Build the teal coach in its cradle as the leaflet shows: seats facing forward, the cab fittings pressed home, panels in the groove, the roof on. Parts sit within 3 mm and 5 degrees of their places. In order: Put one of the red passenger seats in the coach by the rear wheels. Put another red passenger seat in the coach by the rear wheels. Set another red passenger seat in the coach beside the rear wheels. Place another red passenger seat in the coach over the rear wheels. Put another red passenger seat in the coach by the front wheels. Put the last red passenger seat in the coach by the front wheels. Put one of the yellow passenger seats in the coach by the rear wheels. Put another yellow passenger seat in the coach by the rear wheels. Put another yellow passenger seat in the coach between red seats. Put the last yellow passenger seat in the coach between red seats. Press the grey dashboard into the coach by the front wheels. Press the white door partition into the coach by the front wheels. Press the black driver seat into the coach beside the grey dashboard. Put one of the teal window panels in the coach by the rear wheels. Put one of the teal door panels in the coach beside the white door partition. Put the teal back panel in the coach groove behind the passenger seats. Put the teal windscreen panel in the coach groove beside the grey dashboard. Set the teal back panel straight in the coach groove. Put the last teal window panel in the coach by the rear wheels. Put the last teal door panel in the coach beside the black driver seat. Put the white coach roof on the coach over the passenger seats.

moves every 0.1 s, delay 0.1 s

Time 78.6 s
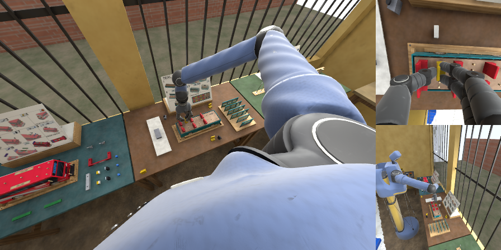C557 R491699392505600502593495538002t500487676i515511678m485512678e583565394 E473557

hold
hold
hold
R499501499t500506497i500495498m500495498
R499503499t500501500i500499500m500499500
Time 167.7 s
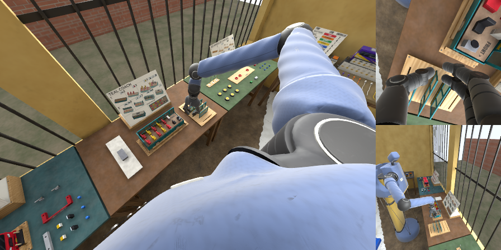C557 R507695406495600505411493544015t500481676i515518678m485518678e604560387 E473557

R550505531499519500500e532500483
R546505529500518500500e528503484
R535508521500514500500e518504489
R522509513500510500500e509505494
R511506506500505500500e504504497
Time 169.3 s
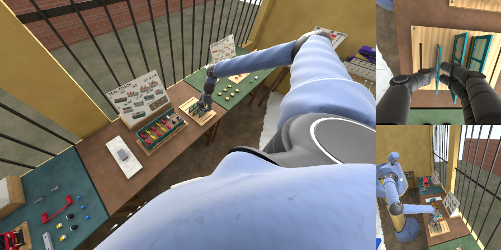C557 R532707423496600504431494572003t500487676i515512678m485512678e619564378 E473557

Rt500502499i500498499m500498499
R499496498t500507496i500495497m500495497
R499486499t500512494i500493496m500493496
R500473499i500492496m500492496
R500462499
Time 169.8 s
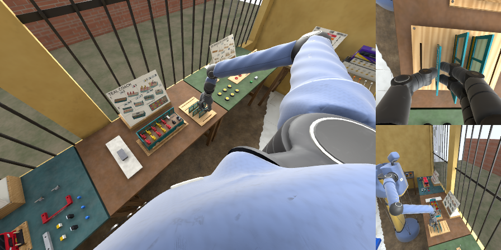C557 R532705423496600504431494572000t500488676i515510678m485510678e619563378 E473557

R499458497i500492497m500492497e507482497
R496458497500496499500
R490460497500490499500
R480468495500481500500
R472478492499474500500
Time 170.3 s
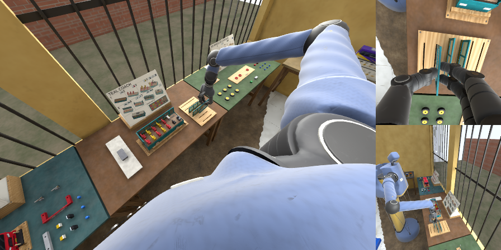C557 R530684422495600505426493567000t500489676i515510678m485510678e624554376 E473557

R467485490499471499500e476492515
R464487491500470499500
R464489490500471500500
R465490489500471500500
R464488489500471500500e472493514
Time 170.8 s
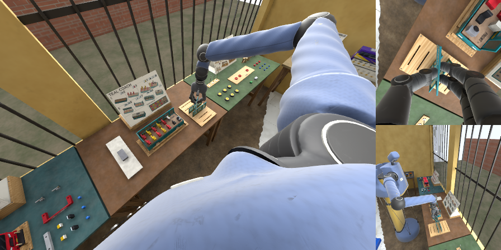C557 R515677418494600502403494525000t500489676i515510678m485510678e613551383 E473557

R465489490500472500500e472490514
R465489490500471500500
R464489490499471500500
R464492489499471500500
R465494490500472500500
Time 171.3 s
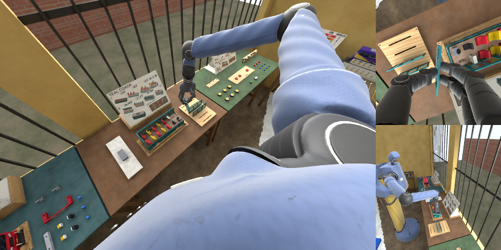C557 R493672413494600498407493464000t500489676i515510678m485510678e596547390 E473557

R472507492500477500500e471500509
R480520494500483501500e476507507
R490527497500491501500
R497529498
R501531497
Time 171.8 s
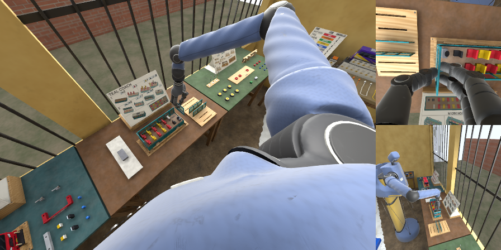C557 R481676410495600495427493432000t500489676i515510678m485510678e582548395 E473557

R500524498
R500512499
R500503498
hold
hold
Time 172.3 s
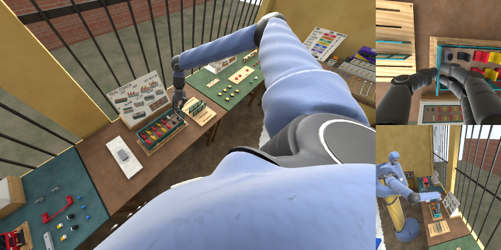C557 R480689409495600495427493432000t500489676i515510678m485510678e580555395 E473557

hold
hold
R499498500
hold
hold
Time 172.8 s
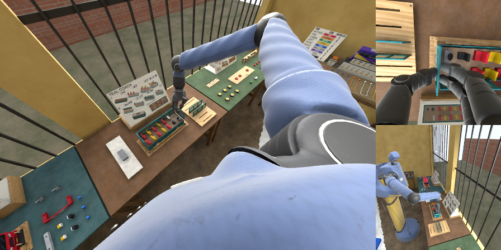C557 R480689410494600495427493432000t500489676i515510678m485510678e580555395 E473557

R500498498
hold
hold
R495500497500499500500
R491502496499499501500
R493502497
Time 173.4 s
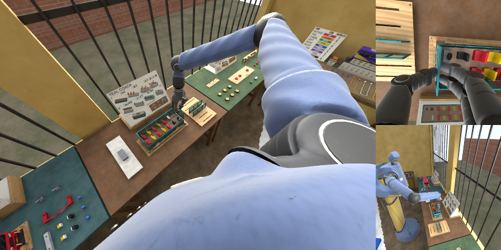C557 R479690409494600495428492431000t500489676i515510678m485510678e579555396 E473557

R498502498
R500504498
R500506498e496502501
Re497500501
R500502498
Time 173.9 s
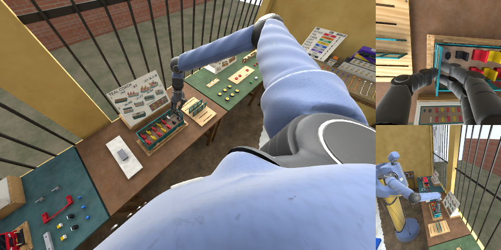C557 R478691409493600494428491432000t500489675i515511678m485510678e578555396 E473557

hold
hold
R501496499
R501492498
R500492498
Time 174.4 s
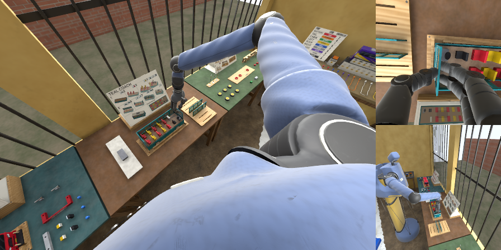C557 R478690409493600494428491432000t500489676i515511678m485510678e578554396 E473557

hold
hold
hold
R500501499499499500500
R500503499498499501500
R500505499
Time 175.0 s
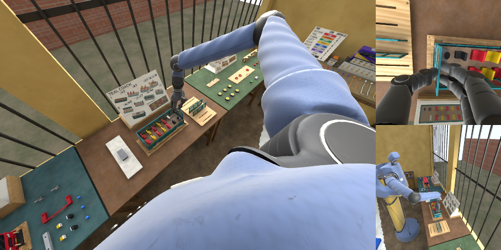C557 R478689409493600493428491431000t500489676i515511678m485510678e578554396 E473557

R500505499
R499503499t500509496i500491496m500491496
hold
hold
hold
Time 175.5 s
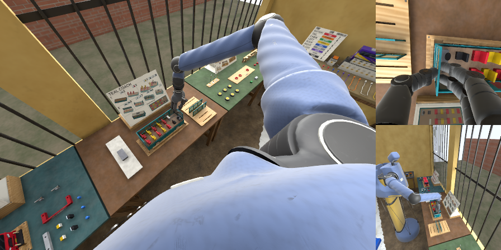C557 R478692409493599492428489431000t500489676i515511678m485510678e578556396 E473557

hold
R500504499t500505498i500495498m500496498
R500508499t500501500i500499500m500499500
R499506498t500499500i500502500m500501500
Rt500497500i500503500m500503500
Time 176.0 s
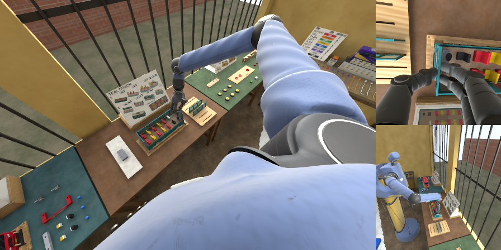C557 R478694409493599492428489431000t500488676i515511678m485511678e578557396 E473557

R500499498t500496500i500504500m500504500
Rt500495500i500505500m500505500
Rm500504500
hold
R499491499t500498500m500502500
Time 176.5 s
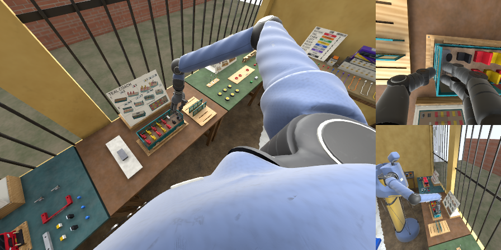C557 R478694409493599492428489431011t500483676i515517678m485516678e578557396 E473557

R499479498i500501500
R493469492
R483467483499500498500e487484503
R471474472e473487507
R461486464499500497500e462497507
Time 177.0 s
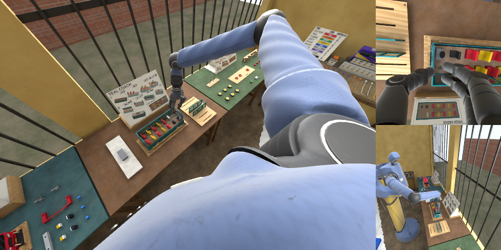C557 R474683406493599492428489431015t500481676i515518678m485518678e577552396 E473557

R456494459498500497500e454503508
R456496458498500497500e452505506
R457495459499500497500e451505504
R459495459499500498500e453505502
R458495458498500498500e451505500
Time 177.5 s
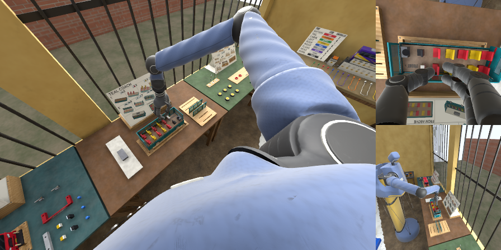C557 R452679385498599490428492432015t500481676i515518678m485518678e553551400 E473557

R456495458498500498500e447503498
R458497459498500497500
R457496458e447504494
R457499458499500498500
R459502460498500498500e444493488
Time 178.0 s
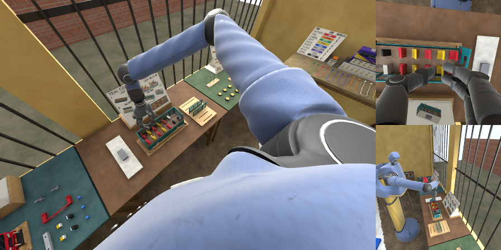C557 R431678365503599487427493432015t500481676i515518678m485518678e524553398 E473557

R468509469498500498500e453495488
R482517483
R494518493
R500508498
R501500499500500500500
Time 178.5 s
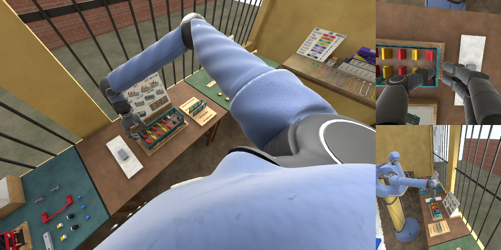C557 R416685349506599485427494432015t500481676i515518678m485518678e505555394 E473557

hold
hold
hold
R499499499
R499500499
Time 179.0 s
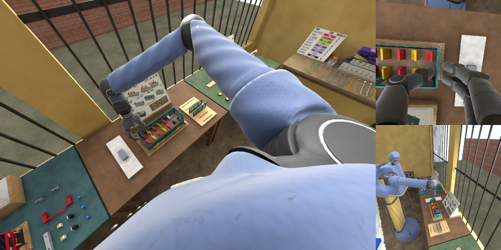C557 R416685349506599484427494432015t500481676i515518678m485518678e504555393 E473557

hold
hold
hold
R499506499t500503501i500496500m500496500
R499514499t500504501i500495500m500495500
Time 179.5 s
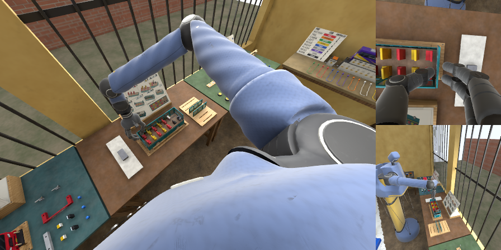C557 R415685349506599484427494432015t500481676i515518678m485518678e504556393 E473557

R499517498t500504500i500495500m500495500
R500514497t500506500i500495500m500495500
R500507497t500506500i500495500m500495500
R500501498t500505500i500495500m500495500
R500499498t500502499i500498499m500498499
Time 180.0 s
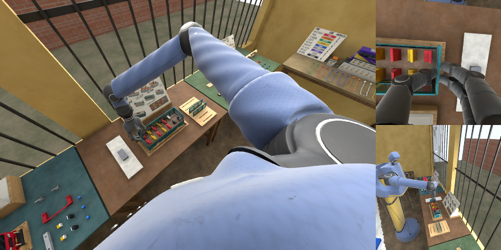C557 R415692349506599484427494432001t500488677i515511679m485511679e503561392 E473557

Rt500506496i500495497m500495497
R500498498501500501500t500511495i500492496m500492496
R500496499502500502500t500512494i500491496m500492496
R499495499503500503500t500511495m500492497
R499495498503500503500
